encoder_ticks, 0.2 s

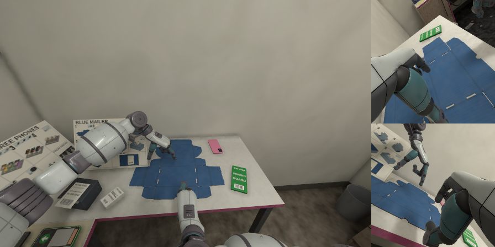R joints 54 36 -83 136 -34 -95 80, 518 -2 105, 59 1 -81, 81 -1 59, 33, tips 24 21 137, 24 95 139, 8 54 93. L joints 77 34 -54 81 89 -79 -55, 759 122 112, -1 4 -100, 0 100 4, 85, tips 22 14 152, 22 -129 153, 8 -55 93. Torso joints 502. Base. Head -1 31. Camera 191 -1 674, 86 -1 -52, -1 -100 0
2663,2455,1109,3597,1656,968,2958,33,24,21,137,24,95,139,8,54,93,2919,2439,1436,2969,3059,1146,1427,85,22,14,152,22,-129,153,8,-55,93,502,0,0,2048,2040,2402

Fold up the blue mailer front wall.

2647,2464,1090,3563,1622,998,2993,33,24,22,136,24,95,139,8,54,93,2897,2431,1431,2947,3049,1166,1402,86,22,14,152,23,-130,153,8,-55,93,502,0,0,2048,2040,2402
